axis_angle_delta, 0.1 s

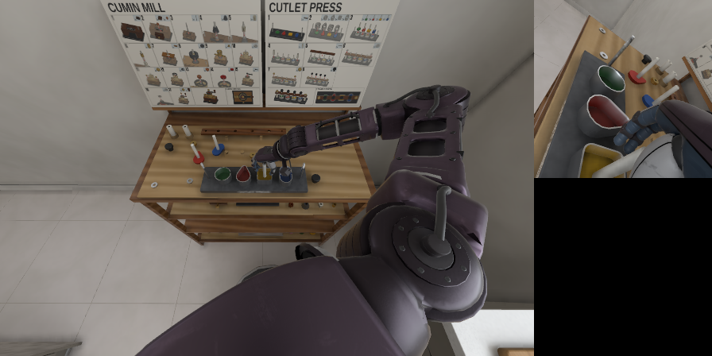R 433 -210 91, 2 1 -100, 80 60 2, 41, tips 13 13 105, 20 66 105, 5 66 105, -8 34 53, -18 33 48. Base. Head -30 57. Camera 111 -38 610, 47 -27 -84, -50 -87 0

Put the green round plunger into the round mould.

position: 0.0 0.0 1.1; gripper: 4.1; thumb: 0.0 0.0 0.0; index: 0.0 0.1 0.0; middle: 0.0 0.0 0.0; ring: 0.0 0.0 0.1; little: 0.0 0.0 0.0
base: 0.0 0.0 0.0
